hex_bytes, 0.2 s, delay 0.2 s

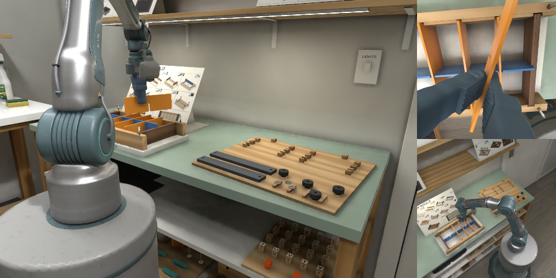R -252 201 1106, 1 100 -1, 55 -1 -84, 3. Base. Camera 359, 0 30 95, 100 -1 0

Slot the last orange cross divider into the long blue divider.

6CA5BA7F87FB80F69DFFF800800800
